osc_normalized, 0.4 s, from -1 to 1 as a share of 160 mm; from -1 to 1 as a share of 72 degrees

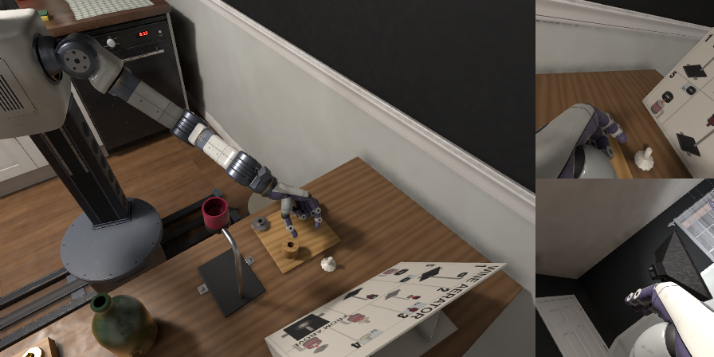R 469 90 612, 35 94 5, 84 -33 43, 96, tips 15 -12 123, 21 106 124, 4 106 125, -13 107 122, -28 104 102. L 574 695 105, 74 11 -66, 14 -99 -1, 34, tips 15 -13 124, 15 -80 125, 7 -44 75, -10 -40 66, -21 -39 59. Camera 962 463 780, -64 21 -74, 29 96 2

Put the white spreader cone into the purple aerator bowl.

[0.000, 0.000, 0.000, 0.000, 0.000, 0.000, -1.00, 0.000, 0.000, 0.000, 0.000, 0.000, 0.000, 0.000, 0.000, 0.000, 0.000, 0.000, 0.000, 0.000, 0.000, 0.000, 0.187, 0.132, -0.080, 0.006, -0.019, 0.013, 0.30, 0.000, 0.000, 0.000, 0.000, 0.000, 0.000, 0.000, 0.000, 0.000, 0.000, 0.000, 0.000, 0.000, 0.000, 0.000]
